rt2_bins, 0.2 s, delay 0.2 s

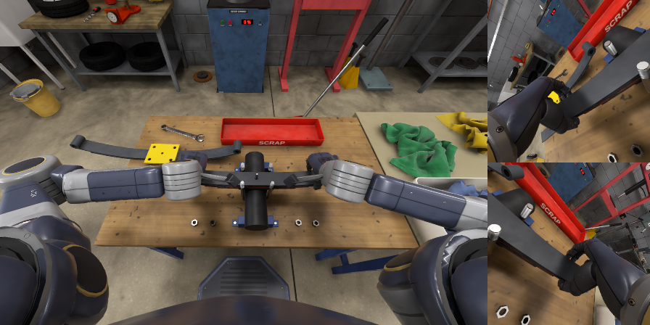R 386 -223 136, 2 -20 -98, 100 0 3, 43, tips 16 17 124, 24 75 126, 7 75 126, -10 40 62, -21 40 56. L 390 142 136, 3 21 -98, -100 2 -2, 43, tips 15 -17 124, 24 -75 125, 6 -75 125, -10 -40 62, -21 -40 55. Base. Head 0 56. Camera 105 0 643, 56 0 -83, 0 -100 0

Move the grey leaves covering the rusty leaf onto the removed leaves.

0 127 128 141 128 128 128 180 128 128 128 128 128 128 128 128 128 128 128 127 128 128 127 128 128 141 128 128 128 180 128 128 128 128 128 128 128 128 128 128 128 127 128 128 127 128 128 128 128 128
